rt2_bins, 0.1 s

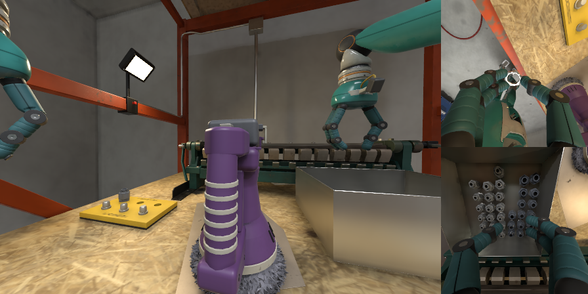R 568 -319 1107, 0 0 -100, 20 98 0, 38, tips 0 -28 145, 12 27 146, -12 27 147. L 372 295 1100, -1 -7 -100, 72 -69 4, 18, tips 0 18 145, 12 -19 147, -12 -16 147. Base. Camera 198 1 1105, 100 1 -1, 1 -100 0

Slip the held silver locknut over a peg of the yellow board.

0 129 130 125 128 128 129 178 128 128 128 128 128 128 128 128 128 147 130 118 129 126 122 249 128 128 128 128 129 128 128 128 128 128 128 128
